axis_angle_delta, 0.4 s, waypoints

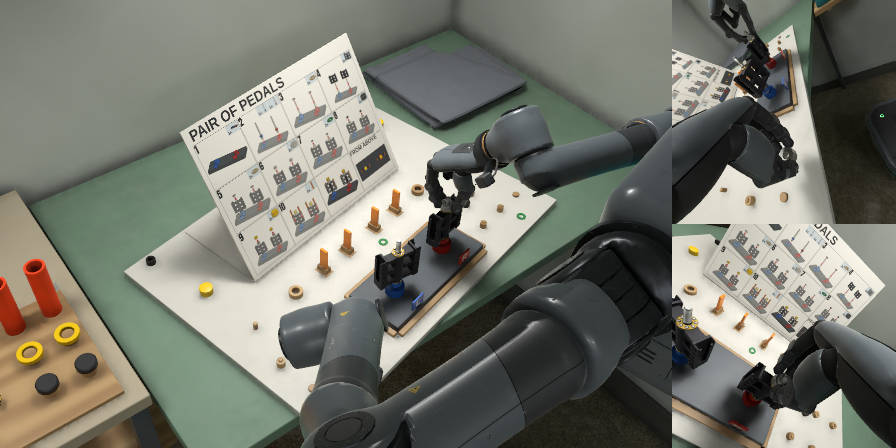R 448 -110 149, -1 1 -100, 100 0 -1, 15, tips 16 28 123, 24 57 124, 6 60 125, -14 43 57. L 383 220 78, -1 0 -100, -31 95 0, 17, tips 17 -29 124, 25 -61 125, 6 -62 125, -13 -41 59. Base. Camera -31 740 1045, 46 -54 -71, -76 -66 0

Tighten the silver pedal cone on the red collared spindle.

right position: 0.0 0.0 0.6; rotation: 0.03 0.08 -1.00 0.2; gripper: 2.4; thumb: 0.1 -0.6 0.0; index: 0.1 0.7 0.0; middle: 0.0 0.7 0.0; ring: 0.0 0.0 0.1
left position: 0.0 0.0 0.0; gripper: 0.2; thumb: 0.1 -0.6 -0.1; index: 0.0 0.3 -0.1; middle: 0.0 0.3 -0.1; ring: 0.0 0.0 0.0
base: 0.0 0.0 0.0
